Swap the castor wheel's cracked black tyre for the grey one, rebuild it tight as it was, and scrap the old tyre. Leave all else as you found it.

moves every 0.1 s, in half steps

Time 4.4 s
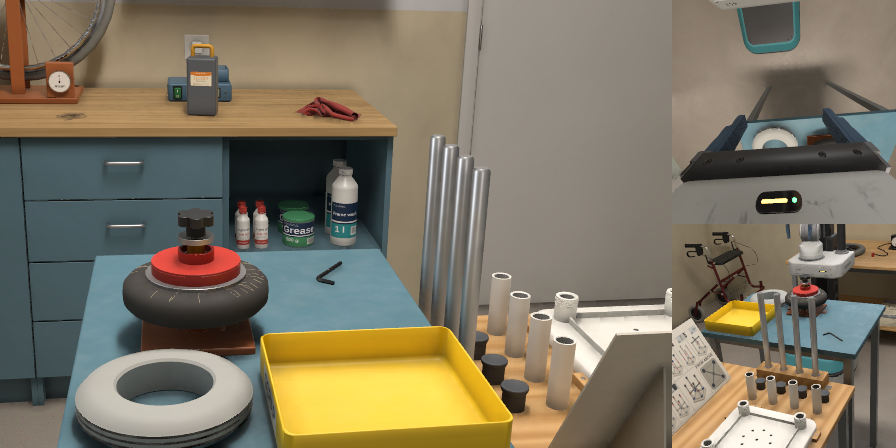C518 R387571484500600500482500598110e308481449

hold
B503500500
B511500500
B523500500
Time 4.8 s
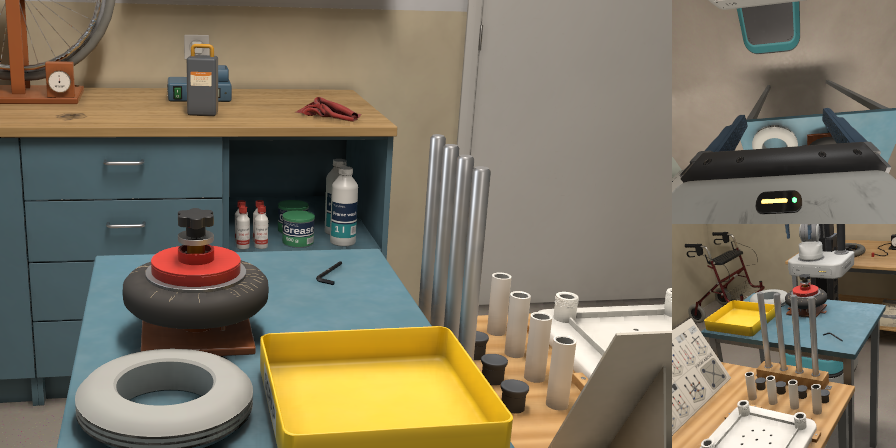C518 R390571484500600500482500598110e309481449

B533500500
B541500500
B546500500
B549500500
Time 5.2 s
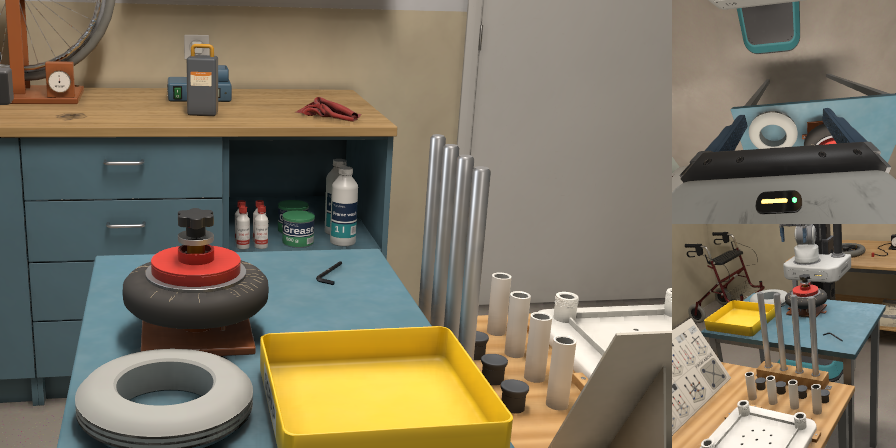C518 R405571487500600500482500598110e325481452

B548500500
B544500500
B537500500
B528500500
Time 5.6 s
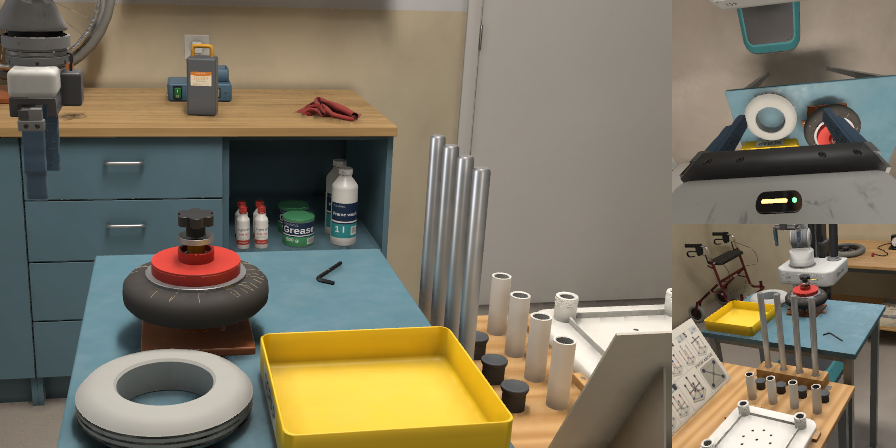C518 R424571491499600500482500598110e343481455

B517500500
hold
hold
hold
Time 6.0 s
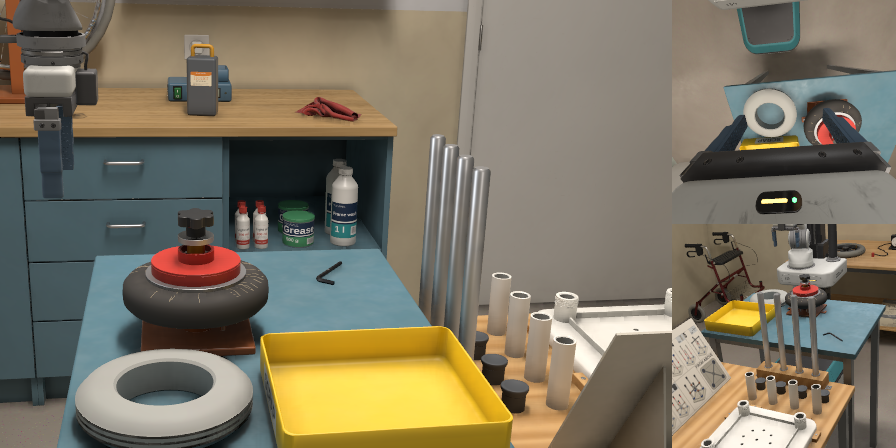C518 R427571491500600500482500598110e347481456

hold
R509498511500510500460
R518494525500524500460
R537494545500544500460
